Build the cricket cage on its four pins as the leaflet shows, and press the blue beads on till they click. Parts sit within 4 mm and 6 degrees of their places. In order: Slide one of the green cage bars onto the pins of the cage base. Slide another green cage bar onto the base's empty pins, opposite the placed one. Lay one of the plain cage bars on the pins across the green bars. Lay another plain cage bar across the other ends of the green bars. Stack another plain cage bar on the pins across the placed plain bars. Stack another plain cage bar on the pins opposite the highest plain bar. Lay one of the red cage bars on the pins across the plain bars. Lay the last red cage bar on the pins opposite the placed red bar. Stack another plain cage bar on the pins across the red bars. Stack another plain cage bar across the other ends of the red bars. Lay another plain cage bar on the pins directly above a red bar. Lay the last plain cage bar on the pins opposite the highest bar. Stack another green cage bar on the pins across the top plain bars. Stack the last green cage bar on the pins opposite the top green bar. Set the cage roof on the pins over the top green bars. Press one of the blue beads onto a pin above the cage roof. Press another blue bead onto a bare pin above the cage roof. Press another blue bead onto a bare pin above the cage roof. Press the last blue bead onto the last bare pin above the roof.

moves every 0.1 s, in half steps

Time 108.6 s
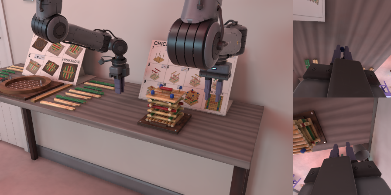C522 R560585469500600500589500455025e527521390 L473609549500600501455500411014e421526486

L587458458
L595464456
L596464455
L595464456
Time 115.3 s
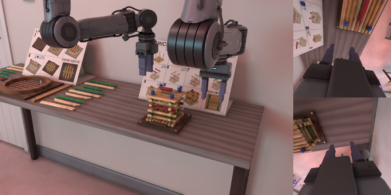C522 R560585468500600500589500455049e527521390 L502577520500600500455500411050e436527463

done
